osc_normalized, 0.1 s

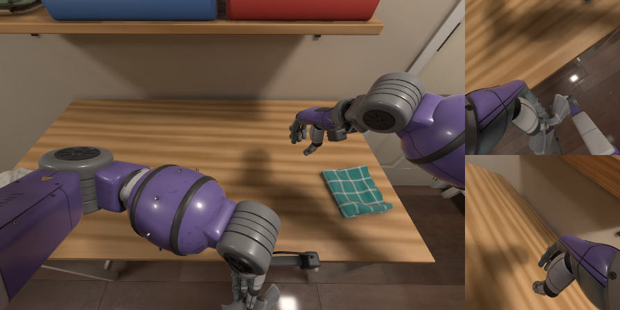R 490 -180 942, 0 0 -100, 91 42 0, 29, tips 15 25 124, 21 69 125, 4 69 125, -12 69 122. L 174 -36 844, -68 1 -73, -73 1 68, 0, tips 12 -36 124, 20 -49 125, 3 -51 126, -13 -47 122. Base. Head 0 52. Camera 158 0 1317, 62 0 -78, 0 -100 0

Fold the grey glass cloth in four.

[0.000, 0.000, 0.000, 0.000, 0.000, 0.000, 0.39, 0.000, 0.000, 0.000, 0.000, 0.000, 0.000, 0.000, 0.000, 0.000, 0.000, 0.000, 0.000, 0.000, 0.000, 0.000, 0.000, 0.000, 0.000, 1.00, 0.000, 0.000, 0.000, 0.000, 0.000, 0.000, 0.000, 0.000, 0.000, 0.000, 0.000, 0.000, 0.000, 0.000, 0.000, 0.000, 0.000]
